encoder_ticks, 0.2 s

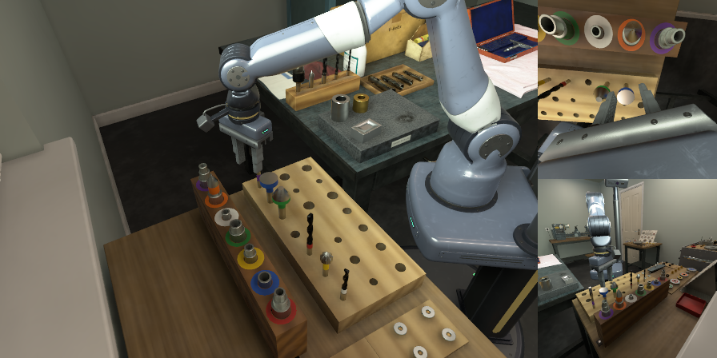R joints -11 36 70 1 73 -47, 560 100 978, 1 1 -100, 84 -54 0, 42. Torso joints 460. Base. Camera 387 722 1506, 15 -73 -67, -99 -15 -6
1923,2462,2845,2055,2876,1515,42,460,0,0,2048

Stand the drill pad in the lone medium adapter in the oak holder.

1940,2435,2936,2053,2818,1390,55,460,0,0,2048
